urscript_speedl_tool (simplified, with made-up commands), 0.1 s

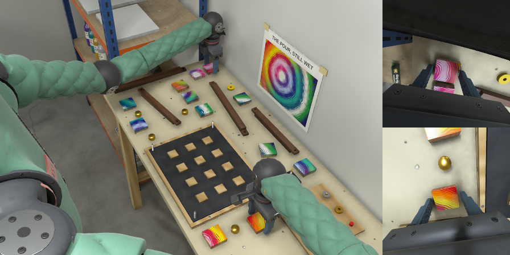R 193 1009 643, -1 100 -1, -48 0 88, 67. L 77 1008 1413, 0 100 0, 47 0 -89, 63. Base. Camera 1029, -1 70 72, 100 1 0

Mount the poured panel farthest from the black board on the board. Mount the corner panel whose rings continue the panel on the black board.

right: speedl(in_tool([-0.006, 0.002, -0.001, -0.07, -0.03, 0.00]), a=5)
right: rq_move(192)
left: speedl(in_tool([0.003, -0.006, 0.000, -0.04, -0.02, -0.05]), a=5)
left: rq_move(202)
set_base([0.000, 0.000, 0.00])
